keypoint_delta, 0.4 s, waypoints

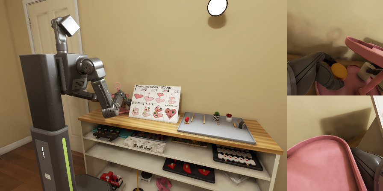R -164 394 1364, -25 69 68, 96 13 23, 37, tips 14 14 104, 20 64 105, 5 65 105, -9 36 47, -18 35 43. L -304 402 1415, 82 50 -29, -32 -3 -95, 41, tips 12 -11 105, 20 -65 105, 5 -64 105, -9 -36 47, -18 -35 42. Base. Camera 463, 0 22 98, 100 2 0

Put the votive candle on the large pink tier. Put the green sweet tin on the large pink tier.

R503501500514502503485498496t499512498i499495499m500493498r500500500l500500500 L500500500505501514496500486t502487498i499506499m500506498r500500500l500500500 B500500500
